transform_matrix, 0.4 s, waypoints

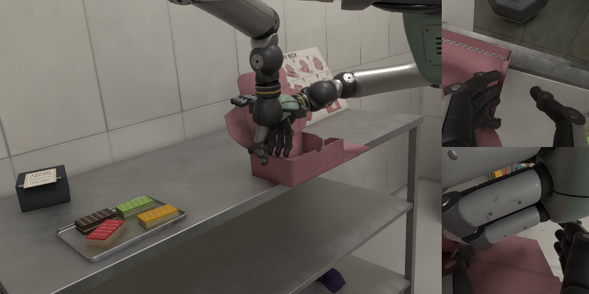R 537 129 947, 34 92 -20, 5 20 98, 117, tips 0 -65 146, 23 70 147, 0 69 147, -23 70 147. L 449 139 889, 5 -3 -100, -19 98 -4, 44, tips 0 32 145, 23 -31 147, 0 -29 146, -23 -31 147. Base. Camera -222 851 1214, 74 -61 -29, -66 -75 -10
right matrix: -0.939 0.055 0.340 0.537 0.344 0.198 0.918 0.129 -0.017 0.979 -0.204 0.947; gripper: 0.117; thumb: 0.000 -0.065 0.146; index: 0.023 0.070 0.147; middle: 0.000 0.069 0.147; ring: -0.023 0.070 0.147
left matrix: -0.981 -0.186 0.050 0.449 -0.187 0.982 -0.029 0.139 -0.043 -0.038 -0.998 0.889; gripper: 0.044; thumb: 0.000 0.032 0.145; index: 0.023 -0.031 0.147; middle: 0.000 -0.029 0.146; ring: -0.023 -0.031 0.147
base: 0.000 0.000 0.000

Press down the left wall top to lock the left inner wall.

right matrix: -0.940 0.066 0.336 0.537 0.342 0.196 0.919 0.129 -0.005 0.978 -0.207 0.933; gripper: 0.126; thumb: 0.000 -0.086 0.137; middle: 0.000 0.070 0.147
left matrix: -0.981 -0.191 0.028 0.450 -0.191 0.982 0.005 0.142 -0.029 -0.001 -1.000 0.880; gripper: 0.057; thumb: 0.000 0.033 0.145; middle: 0.000 -0.042 0.150; ring: -0.023 -0.036 0.149
